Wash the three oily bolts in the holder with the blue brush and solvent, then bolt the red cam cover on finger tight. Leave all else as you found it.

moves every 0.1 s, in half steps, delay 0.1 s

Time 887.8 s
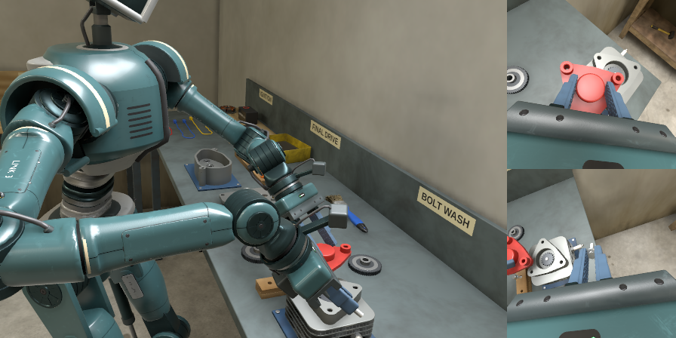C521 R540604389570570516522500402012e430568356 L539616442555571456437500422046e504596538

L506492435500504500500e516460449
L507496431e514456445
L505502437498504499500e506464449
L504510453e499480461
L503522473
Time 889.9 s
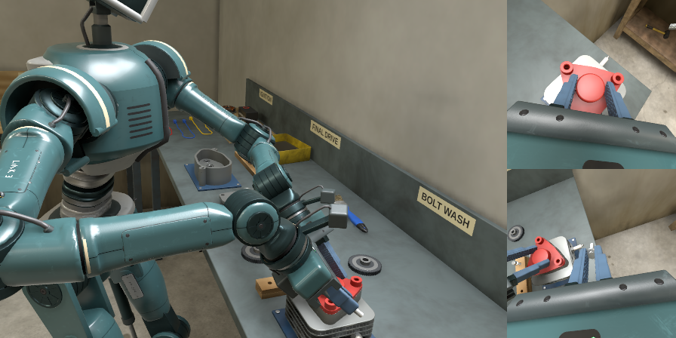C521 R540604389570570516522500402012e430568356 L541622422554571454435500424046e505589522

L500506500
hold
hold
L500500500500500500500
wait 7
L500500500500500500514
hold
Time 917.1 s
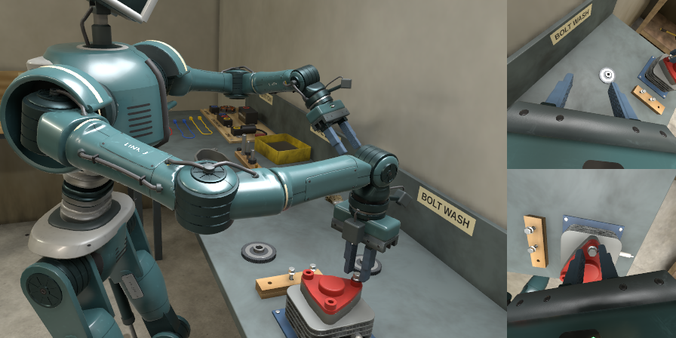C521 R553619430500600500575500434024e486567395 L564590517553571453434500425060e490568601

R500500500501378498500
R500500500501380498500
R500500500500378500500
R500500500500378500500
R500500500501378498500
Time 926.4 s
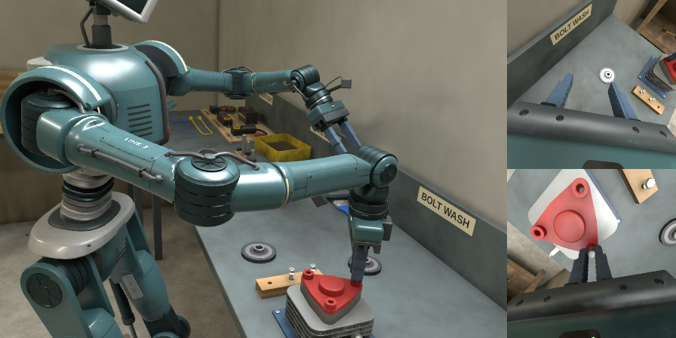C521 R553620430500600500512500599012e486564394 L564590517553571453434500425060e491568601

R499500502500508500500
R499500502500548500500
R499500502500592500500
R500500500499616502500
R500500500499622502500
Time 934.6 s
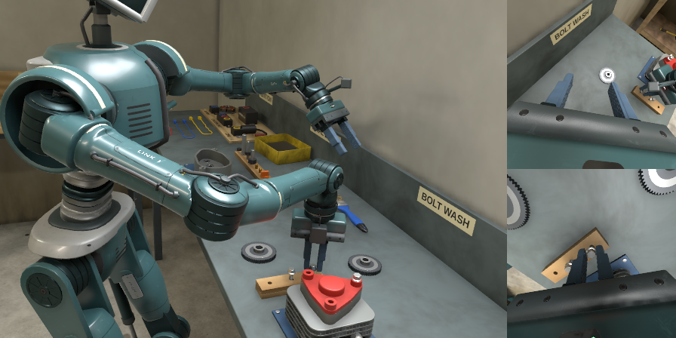C521 R538639463500600500599500490017e489576406 L563590517553571453434500425060e490568601

R500504500500500500497
hold
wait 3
R500502500500500500505
hold
hold
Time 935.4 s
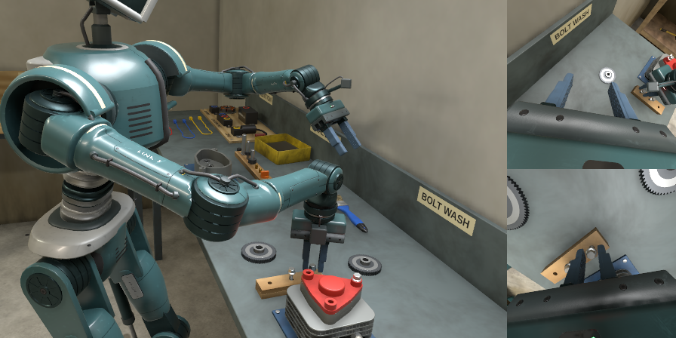C521 R539639463500600500599500490022e489576406 L564590517553571453434500425060e490568601

hold
R500496500
R500492500
R500490500
hold
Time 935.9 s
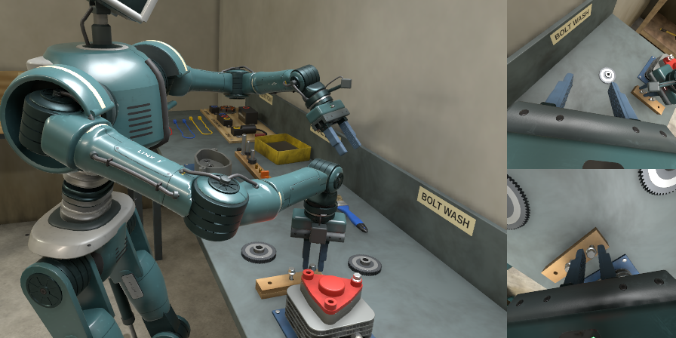C521 R538638463500600500599500490022e489576406 L564590517553571453434500425060e490568601

hold
hold
R501500498500500500493
hold
R500500500
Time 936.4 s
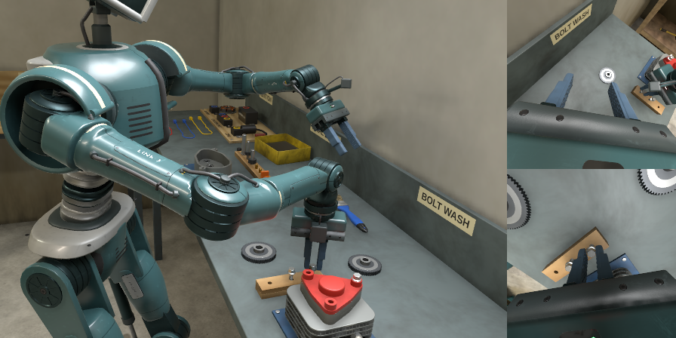C521 R538638463500600500599500490016e489576406 L564590517553571453434500425060e490568601

R500502500
R500504500
R500504500
hold
hold
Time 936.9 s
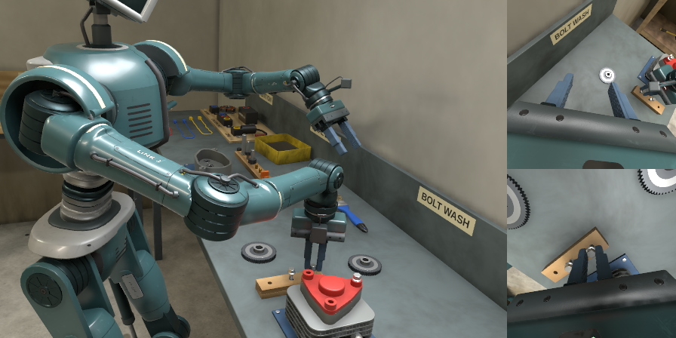C521 R539638463500600500599500490015e489576406 L564590517553571453434500425060e490568601

hold
R500502500
hold
R497502501
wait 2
R500504500500500500485
hold
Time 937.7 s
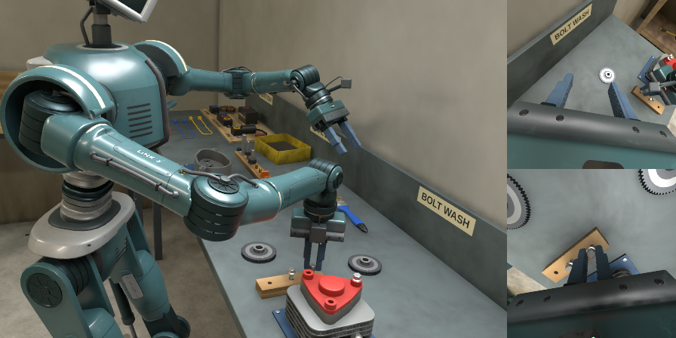C521 R538638463500600500599500490015e489576406 L563590517553571453434500425060e490568601

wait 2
R500502500
R500490500500498500500
R498472499500496500500
R496440495500484500500
R493414488502466501500
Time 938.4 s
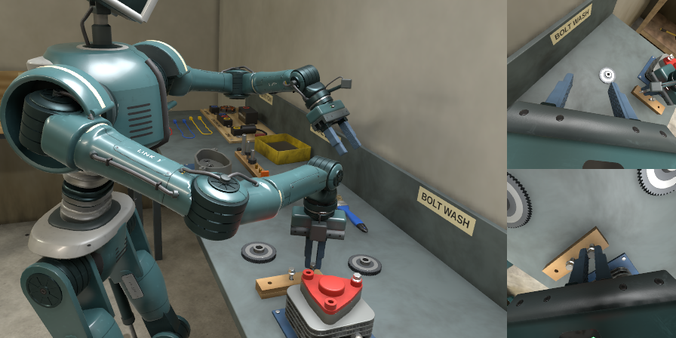C521 R538636463501600500600499491012e489575405 L564590517553571453434500425060e490568601

R486398474502446501500
R474398452500428500500
R463406431500416500500
R457422415502408501500
R465444406502408501500
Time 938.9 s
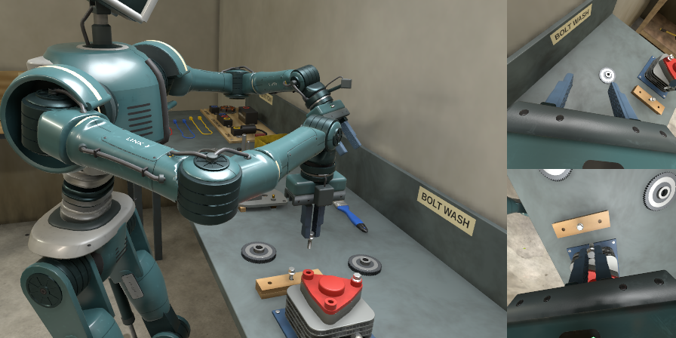C521 R533612453501600500591499542012e486563393 L564590517553571453434500425060e490568601

R480462397502410501500
R506484394500414500500
R529502392500418500500
R545518400500428500500
R549526413500442500500
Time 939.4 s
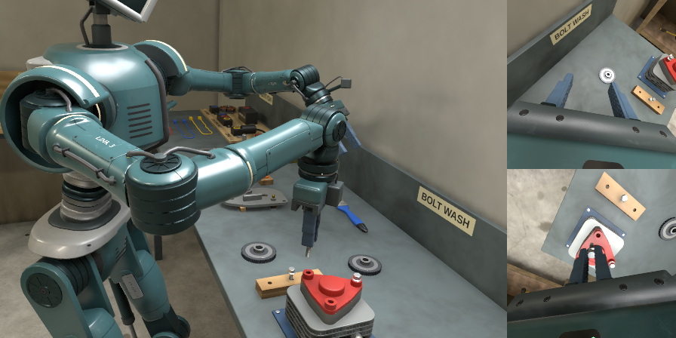C521 R530603430501600500540499591012e474558377 L563590517553571453434500425060e490568601

R538528437498460499500
R524526463499476497500
R510518485499488497500
R503508495
hold
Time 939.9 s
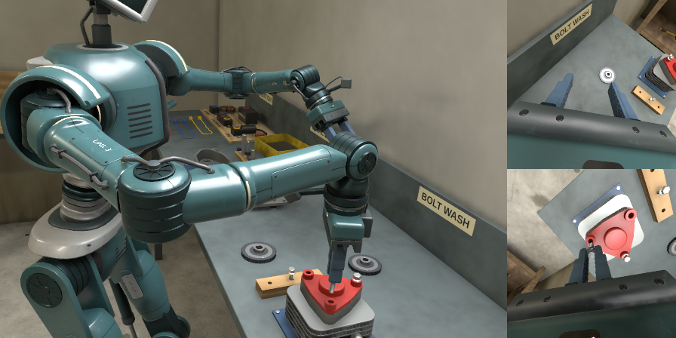C521 R539610413500600500502500600012e472560376 L564590517553571453434500425060e490568601

hold
R500502500
R500506500498500499500
R499510502499500497500
R499512502498500496500
R498512499498500496500
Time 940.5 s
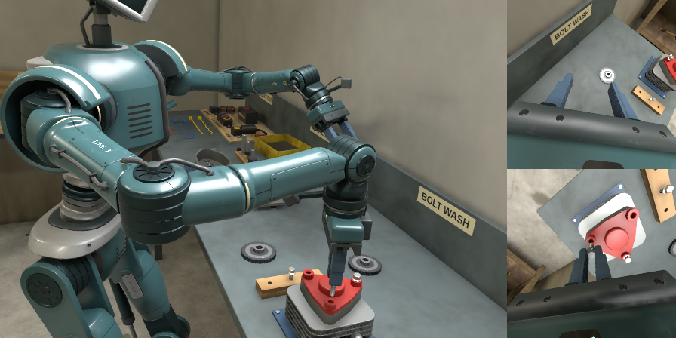C521 R539611413501600499502501600012e472560376 L564590517553571453434500425060e490568601

R498512499499500494500
R500512500499500494500
R500510500499500494500
R500510500
R501512498
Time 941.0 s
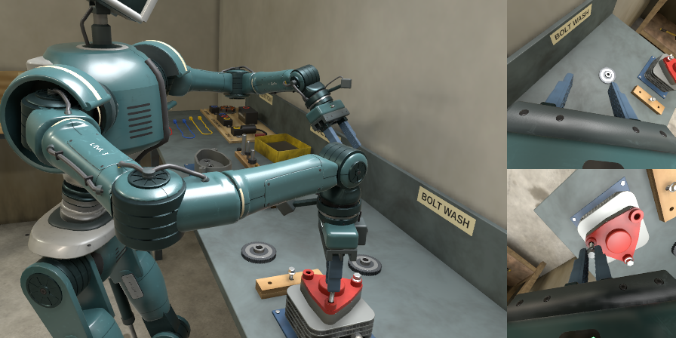C521 R539614413506600498502502600012e471562374 L564590517553571453434500425060e490568601

R500512500498500499500
R500512500
R500512500
R500512500
R500512500
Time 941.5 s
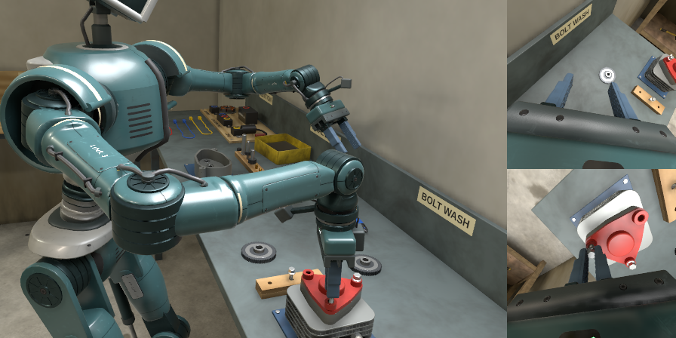C521 R539617413507600497502503600012e470563374 L564590517553571453434500425060e490568601

R500512500
R500512500
R500512500
R500510500
hold
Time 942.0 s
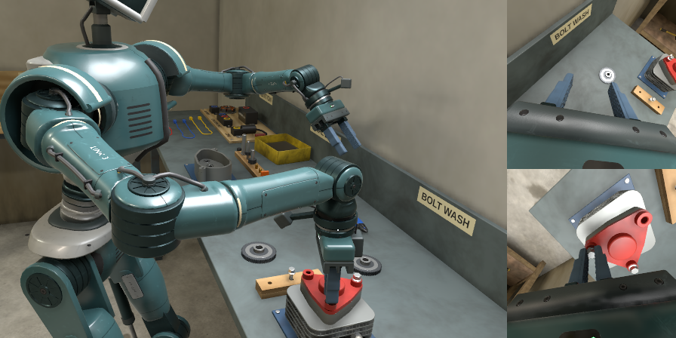C521 R539620413507600497502502600012e470564374 L563590517553571453434500425060e490568601

R500500500
hold
hold
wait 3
R501502498500518500500
R501502498503556499500
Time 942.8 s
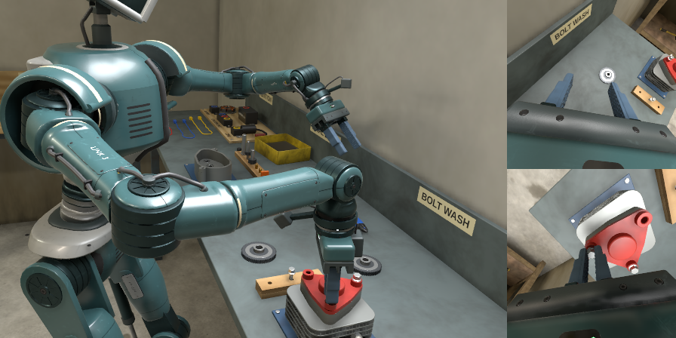C521 R539620413507600497502502600012e470564374 L564590517553571453434500425060e490568601

R501504498506584499500
R501504498507596497500
R501504498507596497500
R501504498506596499500
R499504497506598499500
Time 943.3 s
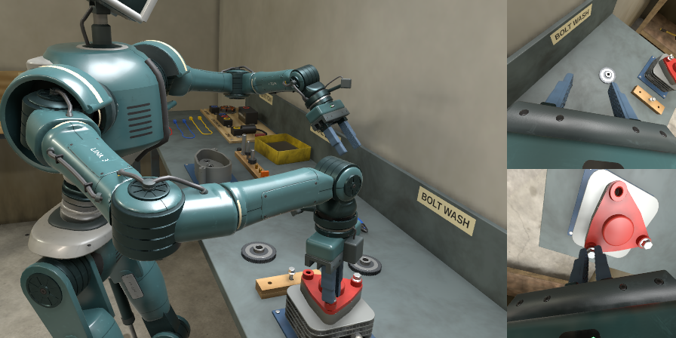C521 R539620413507600497564498577012e470565375 L563590517553571453434500425060e490568601

R499504497507598497500
R499504497507598497500
R499502497507596497500
R499502497506598499500
R498504496506596499500
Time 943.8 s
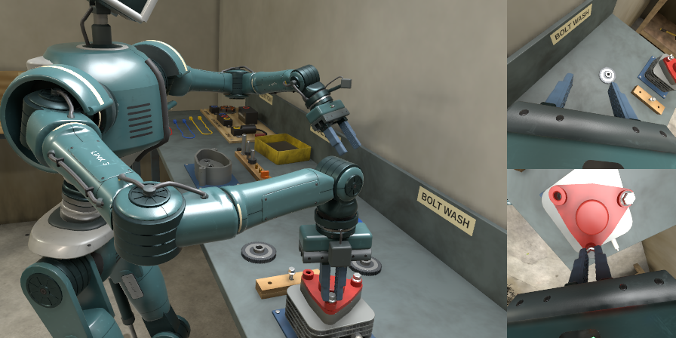C521 R539620413507600497600493499012e470567375 L564590517553571453434500425060e490568601

R498504496507598497500
R498504496505598496500
R498504496504596498500
R497504498506598499500
R497504498506598499500
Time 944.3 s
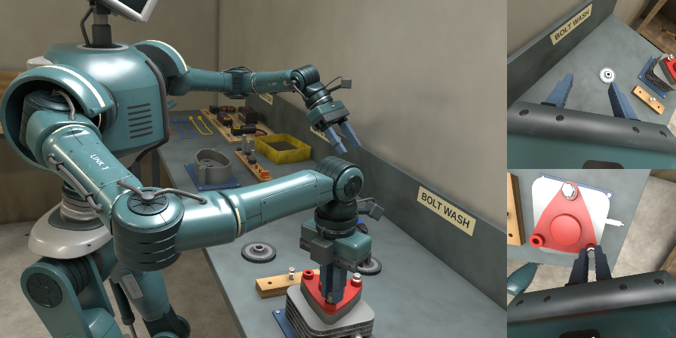C521 R539620413507600498563493423012e470570375 L564590517553571453434500425060e490568601

R497504498506598499500
R497504498504598500500
R497504498504596500500
R497504498506596499500
R496504500506596499500
